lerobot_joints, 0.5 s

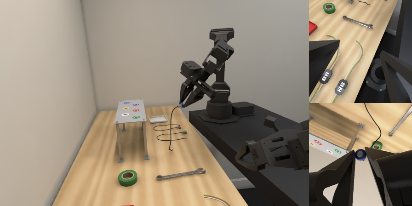R joints 60 3 99 -37 73 39, 358 -189 226, 55 -19 -81, -37 82 -44, 16. L joints 42 -7 126 59 28 93, 316 131 190, 22 -74 -64, -98 -18 -13, 66. Camera 589 467 443, -18 -94 -29, -98 21 -5
{"right_j1.pos": 59.9, "right_j2.pos": 3.1, "right_j3.pos": 99.4, "right_j4.pos": -36.7, "right_j5.pos": 73.2, "right_j6.pos": 39.2, "right_grip.pos": 25, "left_j1.pos": 41.7, "left_j2.pos": -7.3, "left_j3.pos": 126.1, "left_j4.pos": 59.1, "left_j5.pos": 28.3, "left_j6.pos": 92.8, "left_grip.pos": 100}

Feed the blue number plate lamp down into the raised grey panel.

{"right_j1.pos": 58.4, "right_j2.pos": -2.2, "right_j3.pos": 93.6, "right_j4.pos": -36.2, "right_j5.pos": 79.0, "right_j6.pos": 11.3, "right_grip.pos": 18, "left_j1.pos": 41.7, "left_j2.pos": -7.3, "left_j3.pos": 126.1, "left_j4.pos": 59.1, "left_j5.pos": 28.3, "left_j6.pos": 92.8, "left_grip.pos": 100}
